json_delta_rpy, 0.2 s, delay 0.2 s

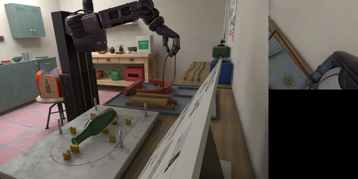R 626 -239 243, 0 -1 -100, 97 23 0, 0, tips 11 38 103, 16 44 106, 3 43 104, -10 39 102, -23 41 92. Base. Camera 803 -946 321, -43 86 -29, 90 43 -6

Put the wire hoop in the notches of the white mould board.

{"arm": {"position": {"x": -14.8, "y": -46.5, "z": 2.8}, "rotation": {"roll": -0.3, "pitch": 0.1, "yaw": -0.5}}}
